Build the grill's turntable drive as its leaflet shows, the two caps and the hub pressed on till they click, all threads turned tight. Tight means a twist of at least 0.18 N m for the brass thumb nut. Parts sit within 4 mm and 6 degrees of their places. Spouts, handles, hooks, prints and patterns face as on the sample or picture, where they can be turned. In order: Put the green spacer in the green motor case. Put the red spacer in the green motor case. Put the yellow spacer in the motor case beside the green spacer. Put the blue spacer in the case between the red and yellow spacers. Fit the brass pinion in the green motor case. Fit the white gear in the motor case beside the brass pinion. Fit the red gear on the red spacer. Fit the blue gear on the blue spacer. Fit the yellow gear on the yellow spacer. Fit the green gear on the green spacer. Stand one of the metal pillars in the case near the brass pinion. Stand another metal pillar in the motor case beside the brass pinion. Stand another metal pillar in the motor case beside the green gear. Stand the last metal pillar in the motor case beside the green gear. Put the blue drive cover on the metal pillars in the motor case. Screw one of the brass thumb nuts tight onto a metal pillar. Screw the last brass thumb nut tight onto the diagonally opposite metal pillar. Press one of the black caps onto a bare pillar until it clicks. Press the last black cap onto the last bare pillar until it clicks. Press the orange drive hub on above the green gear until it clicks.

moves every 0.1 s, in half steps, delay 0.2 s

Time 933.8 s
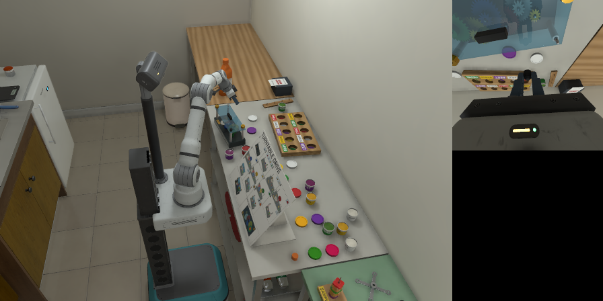C542 R520822716547587513472501596015e474742619

R463518537
R485512515
hold
R498500500
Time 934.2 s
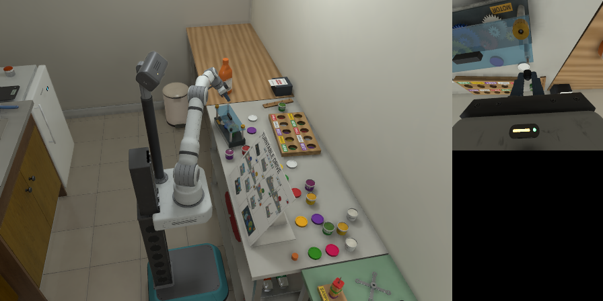C542 R509825728547587514471501596015e469751629

hold
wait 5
R500510500
R500518500
R500524500
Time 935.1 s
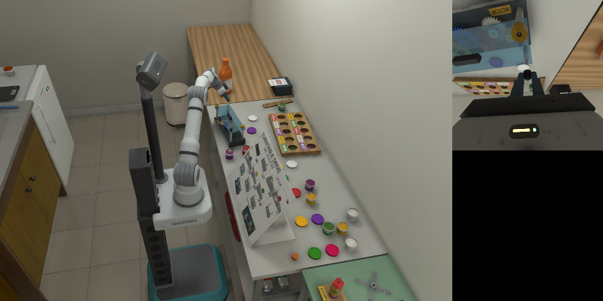C542 R509826728547587514470500596015e468752630

R500522500
R500520500
R500516500
R500514500
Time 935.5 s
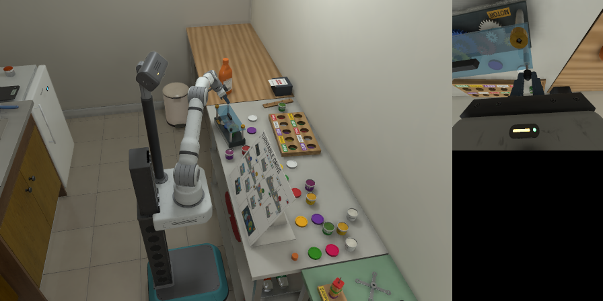C542 R509830728547587514470500596015e469753630

R500512500
R498510500
hold
hold
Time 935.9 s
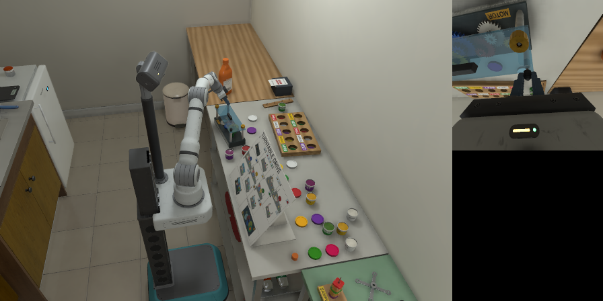C542 R509833728547587514471500596015e469754631

hold
R498506500
R498510500
R498514500
R498514500
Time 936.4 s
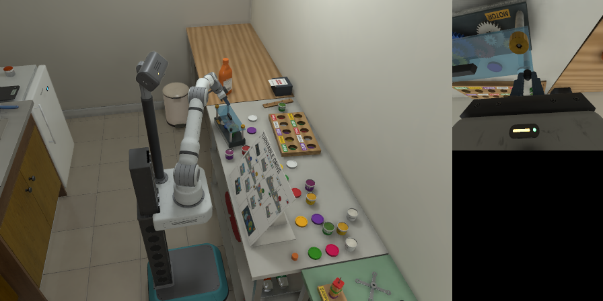C542 R509833728547587514470500596015e469754631

hold
hold
R498520500
R498526500
R498532500
